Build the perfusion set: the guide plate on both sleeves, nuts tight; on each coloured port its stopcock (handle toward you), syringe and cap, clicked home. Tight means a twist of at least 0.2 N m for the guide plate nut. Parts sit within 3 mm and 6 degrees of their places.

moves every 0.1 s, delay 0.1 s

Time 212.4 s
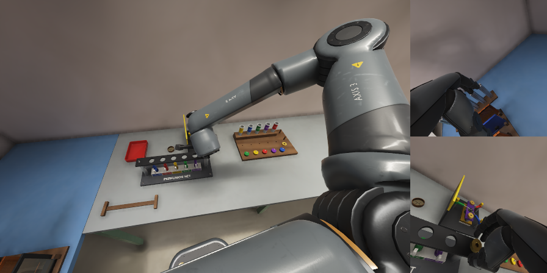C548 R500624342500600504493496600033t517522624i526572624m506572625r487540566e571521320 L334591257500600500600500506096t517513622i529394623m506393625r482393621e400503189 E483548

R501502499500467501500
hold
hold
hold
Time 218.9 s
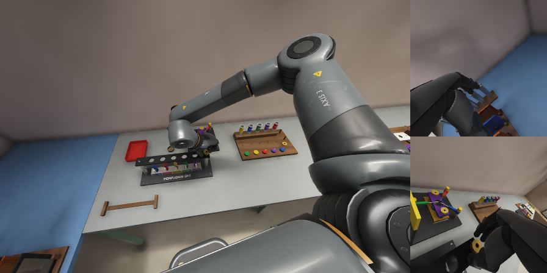C548 R500624343502600503571496571033t517522624i526572625m506572624r487541567e554528326 L334591257500600500600500506096t517513622i529394623m506393625r482393621e401503189 E483548

R501500499499444501500
R501501499500444501500
R501503499500448501500e541488481
R501502499499467501500
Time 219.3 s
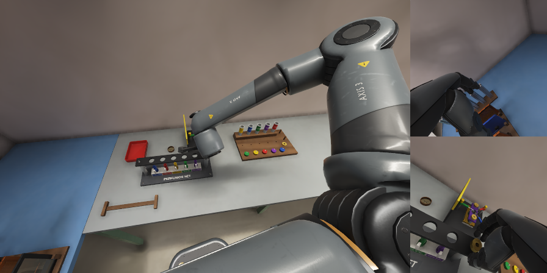C548 R500624342500600504484496599033t517522624i526572625m506572624r487541567e574520318 L334591257500600500600500506096t517513622i529394623m506393625r482393621e400503189 E483548

R500500501499488501500
hold
hold
hold
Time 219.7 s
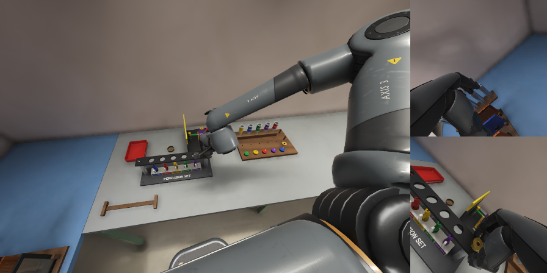C548 R500624342499600504464496593033t517522624i526572625m506572624r487541567e577519317 L334590257500600500600500506096t517513622i529394623m506393625r482393621e401503189 E483548

R501500500
Rt500505500i499495500m500495500
hold
R500500500500501500500t500505500i499494500m500495500
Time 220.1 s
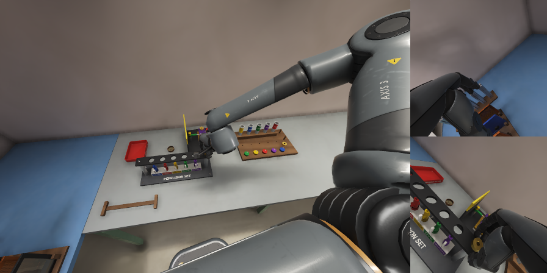C548 R500624342498600504465496594028t517524624i526569625m506569624r487541567e577519317 L334590257500600500600500506096t517513622i529394623m506393625r482393621e400503189 E483548

R500500500500503500500t500504500i499494500m500495500
R500500500500511500500t500504500i500499500m500495500
R500500500501524499500t500504500m500495500
R500500500501537499500t500505499i500494499m500498499
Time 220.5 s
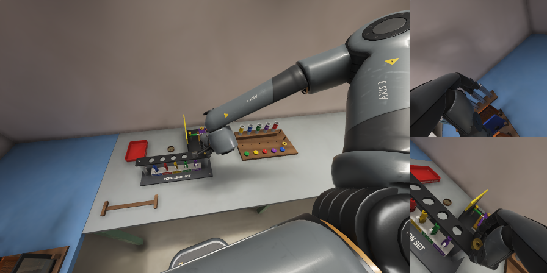C548 R500624342498600504477496597020t517528624i525566625m506564625r487541567e573521319 L334590257500600500600500506096t517513622i529394623m506393625r482393621e401503189 E483548

R499500501501549499500t502517495i499487497m500493497r500500497e460513517
R499500501501555499500t504528489i499482494m500488494
R499500501501557499500t505531487i499482494m500487494r500500497
R499500501501557499500t508533486i498480493m500486494r500500497
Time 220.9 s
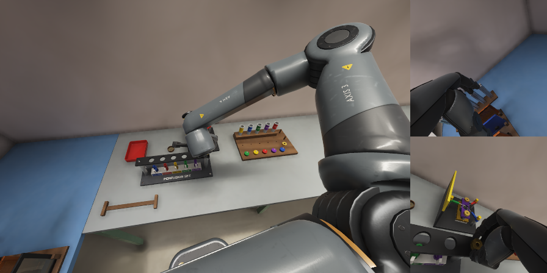C548 R500624342501600504548496588017t512530623i525564625m506562624r487541564e557528325 L334590257500600500600500506096t517513622i529394623m506393625r482393621e401503189 E483548

R498500502501557499500t512533487m500488495r500500497
R497500504501558499500t514531487i498479492m500493497r500500497e478523505
R497500505501558499500t510528488m500495498r500500497
R498500506502557500500 L498501501
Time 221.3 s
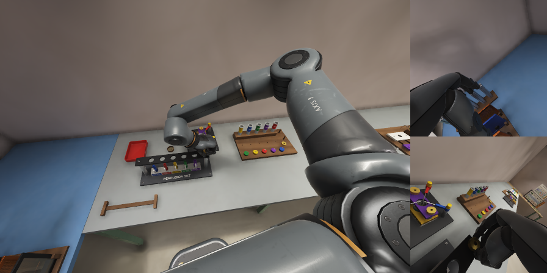C548 R500625342504600501595496532007t510535622i525564625m506552620r487541561e549536328 L334590257500600501600500506096t517513622i529394623m506393625r482393621e400503190 E483548

R499500506502557500500i498478492r500501497 L500500501
R501500506501558500500
R503500505501558500500
R503501505501558500500i498478492r500501499
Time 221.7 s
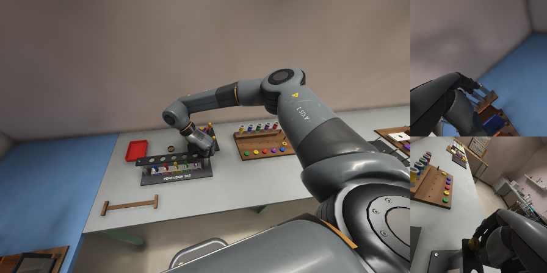C548 R500625342503600497580496440005t508536621i525564625m506552621r487542557e551548328 L334590257500600500600500506096t517513622i529394623m506393625r482393621e401503189 E483548

R504501504501558500500
R506501504501558500500t512526489i498478492m500494497
R508501504501558500500e547503491 L503499502
R509500504501559499500e550497488
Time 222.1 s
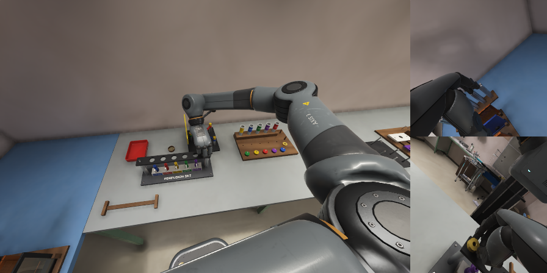C548 R499625342500600496508496400000t507539620i525560625m506551620r486543556e566553326 L334591257500600500600500506096t517513622i529394623m506393625r482393621e401503189 E483548

R510501503501559499500
R511502504502559499500i499484494m500489496
R512503503501559499500
R512503502500558499500t512519492 L504497501
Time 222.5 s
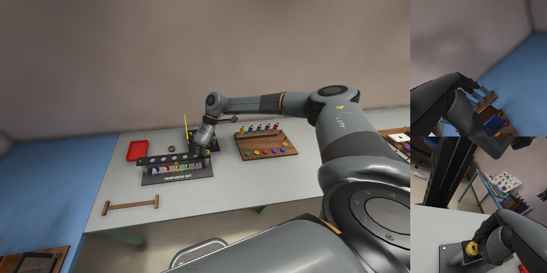C548 R499624342497600498430496429000t507546618i524555624m506556623r486543556e588550318 L335591257500600500600500506096t517513622i529394623m506393625r482393621e402503189 E483548

R512503499500557499500i499485493m500487494
R512503496500552499500t512519492i499484493m500486494
R511503494500545499500
R510502493500531499500i499483493m500485493
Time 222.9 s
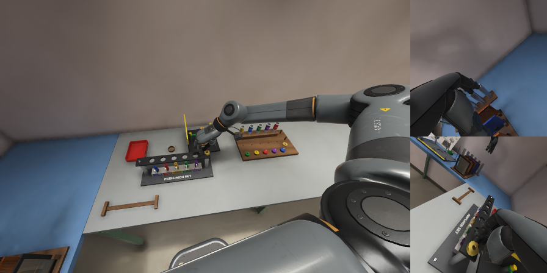C548 R500624344496600500400496501000t507548618i524556625m506557624r486543556e599542309 L335591257500600500600500506096t517513622i529394623m506393625r482393621e401503189 E483548

R509502492500514499500i499482493m500484493 L502497496
R508503491t512518491
hold
Rt512519491i498480492m500483492
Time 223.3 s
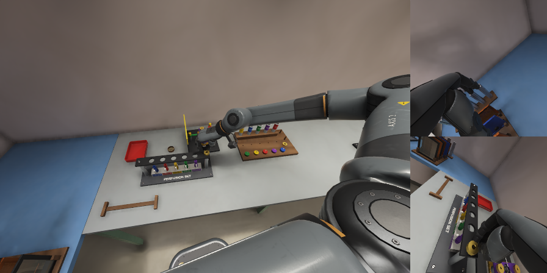C548 R500624344495600502402495521000t508548618i524557625m506558624r486543556e599539308 L335591257500600500600500506096t517513622i529394623m506393625r482393621e401503188 E483548

Rt510515493i499483493m500486493r500500501
R507503490499498499500t506500500i500496497m500497498r500499504
R507503490499492499500t508481504i501510499m500509500r500500507
R507502490500483500500t507474505i501514499m500513500r500498508
R506501491500470500500t509470506i501513500r500498506
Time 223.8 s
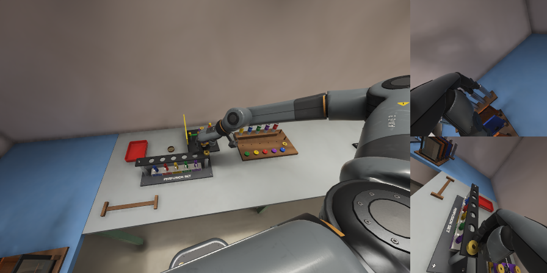C548 R500623344496600501401496514001t507545618i525563625m506563624r487542562e599541308 L334591257500600500600500506096t517513622i529394623m506393625r482393621e401503188 E483548

R504504494499457500500t511474504i501507500
R499504501500449501500t508485502i500502500e475520522 L499501500
R498501504500444502500t502499500e464516526 L498502501
R498500503500443502500t499505500i500499500e456511527 L499501500
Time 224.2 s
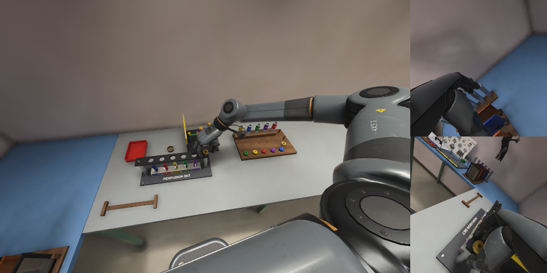C548 R500624342497600498413496452040t519515624i526572625m506571624r487540566e589550317 L334590257500600500600500506096t517513622i529394623m506393625r482393621e401503189 E483548

R499499501500442501500t498506500
R500499501501442501500
R500500502501442501500 L500500500
R500500502501442501500 L500500501
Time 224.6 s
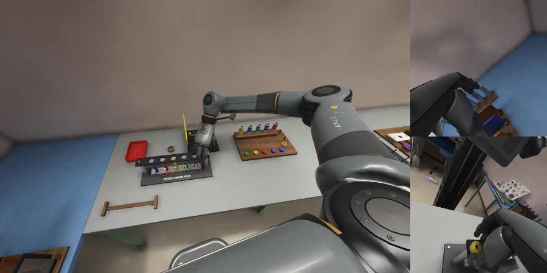C548 R500625342498600496479496402033t517521624i526571625m506571624r487540566e568553326 L334591256500600500600500506096t517513622i529394623m506393625r482393621e401503189 E483548

R500501502500442500500 L500500502
R500500501500442500500
R500500501501442500500
R500499501501442501500e474478501
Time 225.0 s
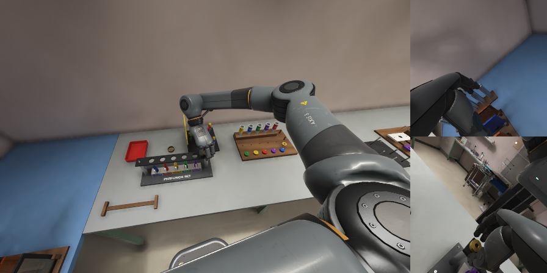C548 R500625342502600496559496420033t517521624i526571625m506571624r487540566e553550328 L334591257500600500600500506096t517513622i529394623m506393625r482393621e401503189 E483548

R499499501500442501500e479467499
R500500501500443500500
R501499501500443500500
R501500500500443500500
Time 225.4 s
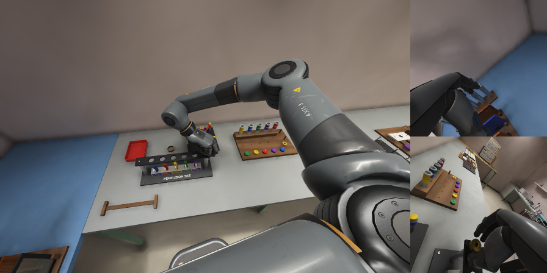C548 R500624343504600500600496492033t517522624i526571625m506571624r487540566e547537328 L334590257500600500600500506096t517513622i529394623m506393625r482393621e401503189 E483548

R501500500500443501500
R501499499499444501500
R501499499499443500500
R501500499500443500500
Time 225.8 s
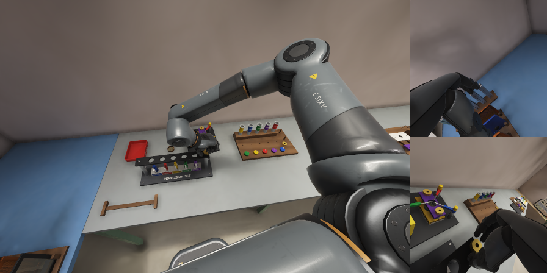C548 R500624342502600503571496571033t517522624i526571625m506571624r487540566e555527325 L334590257500600500600500506096t517513622i529394623m506393625r482393621e401503189 E483548

R500500499499444501500
R501500499499444501500
R501502500499444501500
R501503500499457501500e535491485
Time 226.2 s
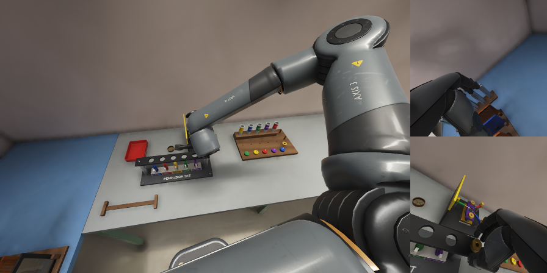C548 R500624342500600504493496600033t517522624i526571625m506571624r487540566e573520319 L334590257500600500600500506096t517513622i529394623m506393625r482393621e401503189 E483548

R501501500500479501500
hold
hold
hold
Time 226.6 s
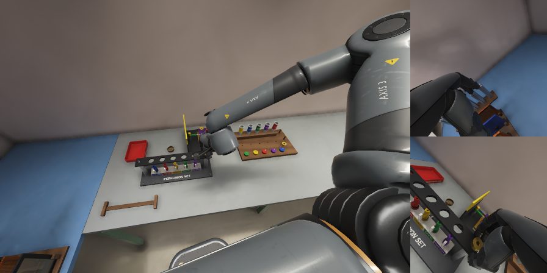C548 R500625342499600504464496593033t517522624i526571625m506571624r487540566e577520317 L334591257500600500600500506096t517513622i529394623m506393625r482393621e400503189 E483548

hold
hold
R501500501
hold
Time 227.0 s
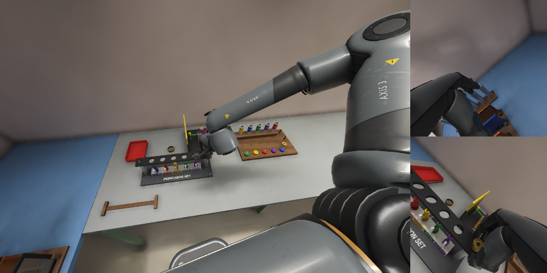C548 R500625342498600504465496593033t517522624i526571625m506571624r487540566e577520317 L334591257500600500600500506096t517513622i529394623m506393625r482393621e400503189 E483548

hold
hold
Ri500501500
Rt500503500i500497500m500498500
Rt500508500i499492500m500492500
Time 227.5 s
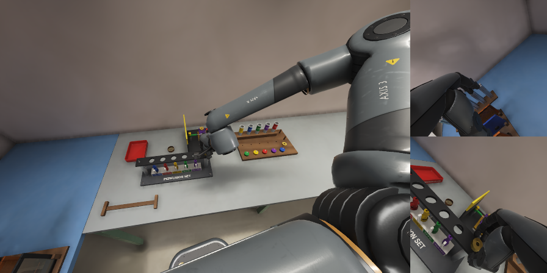C548 R500625342499600504465496594032t517522624i526571625m506571624r487540566e577520317 L334591257500600500600500506096t517513622i529394623m506393625r482393621e400503189 E483548

Rt500505499i500498500m500498500
Rt500506498i500497499m500499499r500501499
Rt500503499r500501498
R500501500500502500500
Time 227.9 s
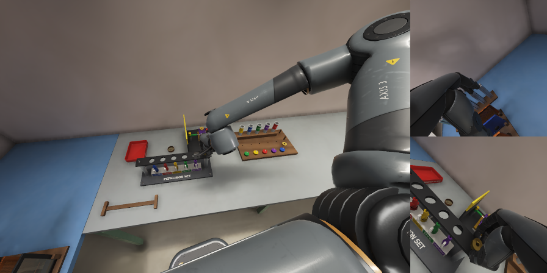C548 R500625342499600504465496594022t517528623i525568624m506567624r487541565e577520317 L334591257500600500600500506096t517513622i529394623m506393625r482393621e401503189 E483548

R500501500500506500500t500504500i500497500m500498500r500500498
R500501500500517500500t501505499m500497500
R500502501500530500500t501507498i500496499m500496499
R500502502500543499500t501508498i500495499m500496499r500500499e464511516
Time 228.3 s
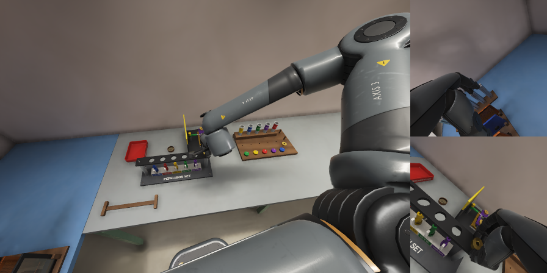C548 R500625342499600504489496599019t516530623i525566624m506565623r487541564e572522320 L334591257500600500600500506096t517513622i529394623m506393625r482393621e400503189 E483548

R499502502501552499500t501509498i500495499
R499501502501556498500t502511498
R500501502500556498500t503513497i500495499m500497500
R500501502501556499500m500496499r500500499
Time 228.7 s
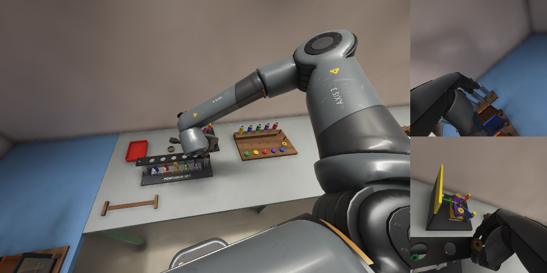C548 R500625343502600503555496583019t512528623i525565624m506563623r487541563e559527325 L334591257500600500600500506096t517513622i529394623m506393625r482393621e401503190 E483548

R499501502501557499500t507515496i500494498
R498501504501557499500
R497501506502557500500t511517496i499491498m500496499e487523503
R497500507503558500500t512516496i499491498m500496499
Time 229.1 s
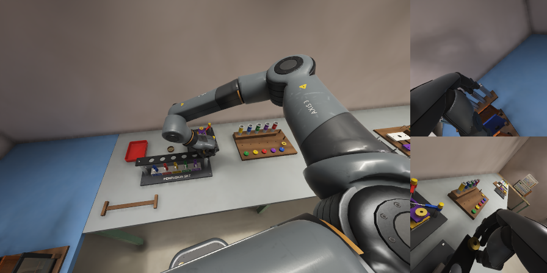C548 R500626341504600499600496506008t504536620i525563624m506559622r487541562e548540329 L334590257500600501600500506096t517513622i529394623m506393625r482393621e400503190 E483548

R498500509503558500500t513514497i499491498m500496499r500500499 L499501501
R500501509501558500500t511511497i499490497m500496499r500501499 L500501502
R503501509501557500500t510509498r500501498 L501500503
R503501507501557500500t511507499i499489497m500498500r500500497
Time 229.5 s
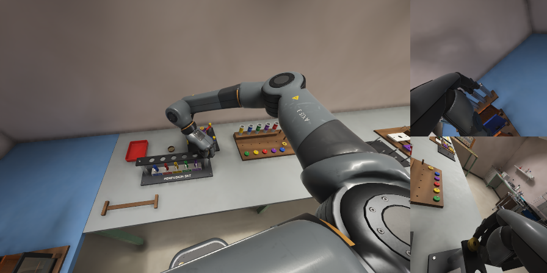C548 R500626342503600497578496437002t506541620i525565625m506555621r487541561e550547329 L334591257500600501600500506096t517513622i529394623m506393625r482393621e401503190 E483548

R503501505501557500500t513505500i499489498m500501501r500501497
R505501506501550499500t511498502i499493499m500505502
R508501505500542499500t510492503i500498499m500507502 L502499502
R509502504500537500500m500505502r500499503e534499492 L503498503
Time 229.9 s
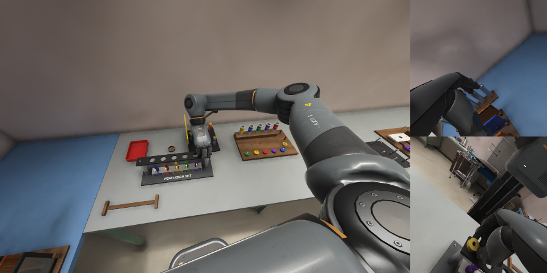C548 R500625342500600496507496400009t508535622i525563625m506559623r487542558e565553327 L335591257500600501600500506096t517513622i529394623m506393625r482393621e402503190 E483548

R509503503500536500500r500498505
R508503501500535499500t509502501r500499505
R507503500500535499500t509506499i500496499m500498499r500500502
R504502499500534500500t506514497i500494499m500496498r500501498
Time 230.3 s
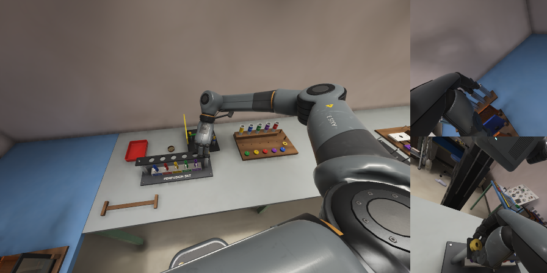C548 R501624343498600497463496407018t511528624i525564625m506562625r487541563e573552324 L334590257500600500600500506096t517513622i529394623m506393625r482393621e401503189 E483548

R503502498500534499500t505519495i499493498m500493497 L501500498
R503502498500535499500t509520495i499490498m500491497r500500497 L500500498
R502501498499533500500m500492497r500501497
R503501498499521500500t512517496i499492498m500494498 L501499499
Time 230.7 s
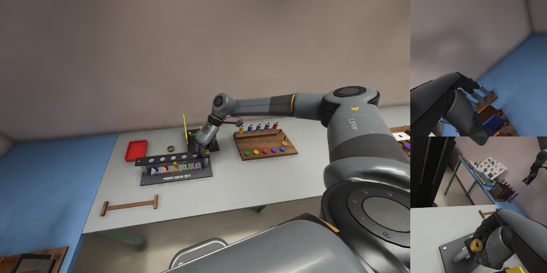C548 R500624343496600498420496440015t505530623i525562625m506560624r487542559e589550317 L334590257500600500600500506096t517513622i529394623m506393625r482393621e401503189 E483548

Rt513514498i500494498m500496499r500501498
Rt513511499i500495498m500498499r500501498
Rt513508500i500496499r500500499 L501499500
Rt510508499i500497499m500499499
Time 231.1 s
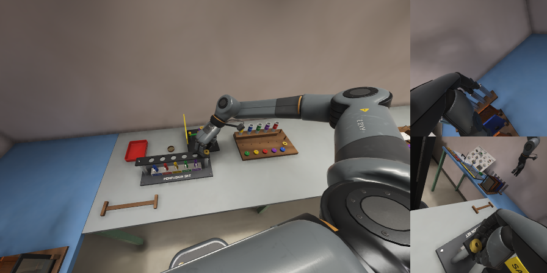C548 R500624343496600498416496445015t504530623i525563625m506560624r486543557e590550316 L334590257500600500600500506096t517513622i529394623m506393625r482393621e401503189 E483548

Rt509503500i500500499m500503500r500499503
R504501497500498499500t508496501i501506500m500509501r500498506
R504500497500489500500t507491501i501510500m500512501r500498508
R502498499500479500500t507490500i501509500m500511500r500499507
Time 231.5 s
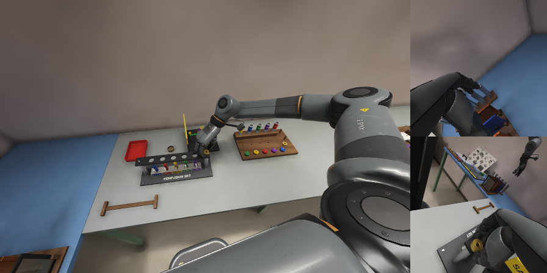C548 R501624343496600498420496440026t511526623i526569625m506568624r487541563e589550317 L334590257500600500600500506096t517513622i529394623m506393625r482393621e401503189 E483548

R499499501500465500500t506493500m500508500
R498501502500456500500m500503500 L499501500
R498501501499469500500
Rm500499500 L499500499
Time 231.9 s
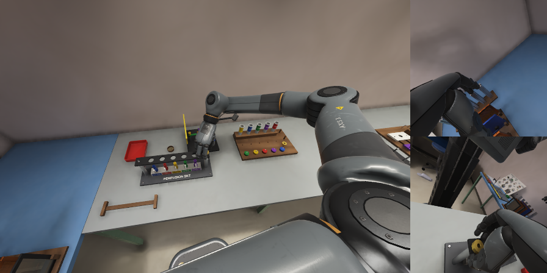C548 R501624342498600496460496409039t517519623i526574624m506575625r487541567e577553322 L335590257500600500600500506096t517513622i529394623m506393625r482393621e401503189 E483548

R501500499500498500500
R502500499 L502498500
R501500500
R500500501t500502500i500498500m500497500
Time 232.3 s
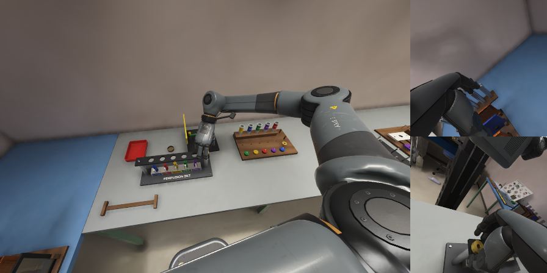C548 R501624343498600496461496408039t517519623i526574624m506575624r487541567e576553323 L334590257500600500600500506096t517513622i529394623m506393625r482393621e401503189 E483548

Rt500508500i499492500m500492500
R501499501t500511500i499489500m500488500
Rt500511500i499490500m500493500
R500500500500501500500t501510498i500495499m500495498r500500499
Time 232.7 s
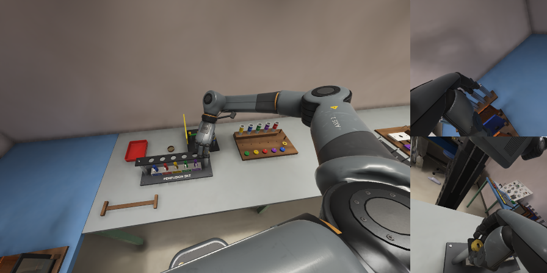C548 R501624343498600496461496408022t517526624i525564625m506565625r487541567e576553323 L334590257500600500600500506096t517513622i529394623m506393625r482393621e401503189 E483548

Rt503525491i499490496m500489495r500500497
Rt505540481i499483493m500482491
R500500499500502500500t506543478i498481492m500480490r500500497
R500500499500506500500t507545476i498478491m500477489r500500497
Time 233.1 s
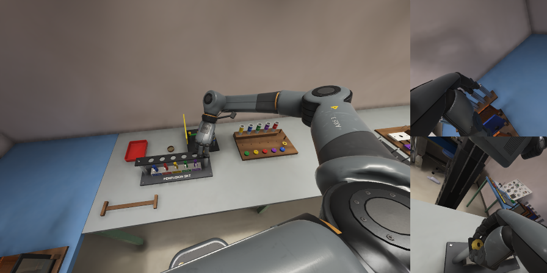C548 R501624343498600497459497409018t516528623i525563624m506565624r487541564e576552323 L334590257500600500600500506096t517513622i529394623m506393625r482393621e401503189 E483548

R500501499500517500500t507545476m500476489r500500497e513496495
R500501499499528500500t508543478i498480492m500478490r500500497
R500501500499531500500t509539482i499484494m500481492r500500497
R499501501500527500500t512534486i499489496m500484493
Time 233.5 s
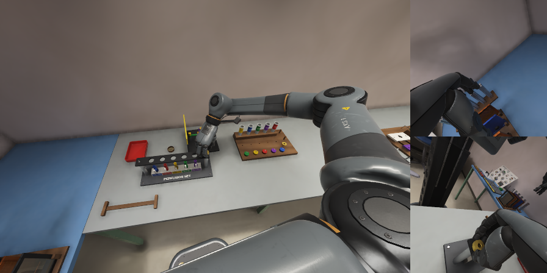C548 R501625343498600497435497424017t509528623i525559623m506564624r487541560e582552321 L334591257500600500600500506096t517513622i529394623m506393625r482393621e400503190 E483548

R499501501500517501500t514527491i499493498m500487495r500501497
Rt511518495i500496499m500490497
Rt508516496r500501497
Rt502519494i499493498m500488495r500501498
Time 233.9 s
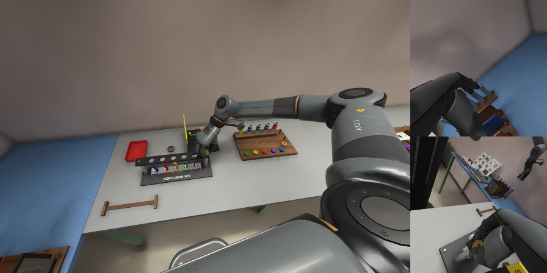C548 R501625343496600498422496438015t520531623i525561624m506564625r487542556e588551317 L334591257500600500600500506096t517513622i529394623m506393625r482393621e400503189 E483548

R500501502500501499500t501524491i499490497m500485494r500502499
R500501502500508499500t501526489i499490496m500485493r500501500
R500501502500516500500t502527489i499489496m500484493
R499501502500520500500r500500501
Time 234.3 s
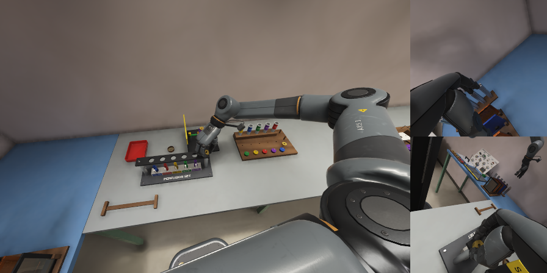C548 R501625342496600498415496447014t518531623i525560623m506564624r486543555e591550316 L334591257500600500600500506096t517513622i529394623m506393625r482393621e401503190 E483548

R499501502500520499500t503529488m500483492
R499501502500513499500t503528488
R499501503501505500500t503527489i499492497
R500501505t499522491i500494498m500483493
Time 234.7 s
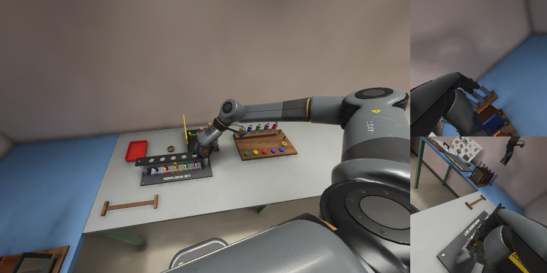C548 R501625342496600498407496464011t520533622i524557623m506564624r486543556e594548313 L334591257500600501600500506096t517513622i529394623m506393625r482393621e400503190 E483548

hold
R500501505500502500500t498520492i500496498m500484493
R499501505500509500500m500485494
R499501505501516499500t498519493
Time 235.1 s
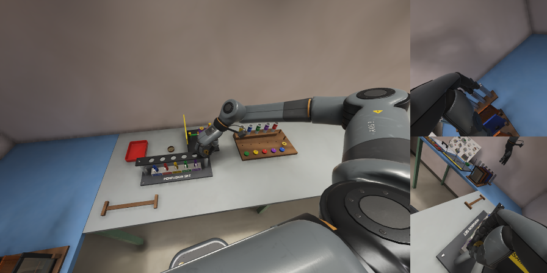C548 R501625342496600498405495469011t520533623i524557623m506565624r486543556e595548313 L334591257500600501600500506096t517513622i529394623m506393625r482393621e400503190 E483548

R500501505501520499500t498521492m500484493
R500501505501520499500t499524491i500495498m500482492
R500501505500513500500t501525490
Rm500480491
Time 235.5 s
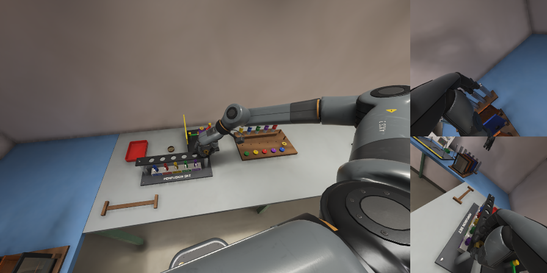C548 R501625342496600499400496492012t516532623i524556622m506566625r486543556e598545310 L334591257500600501600500506096t517513622i529394623m506393625r482393621e401503190 E483548

R500502506i500496499
hold
R500501506501502499500
R500501506501508499500t503524491i500497499m500482492
R500501506501515499500
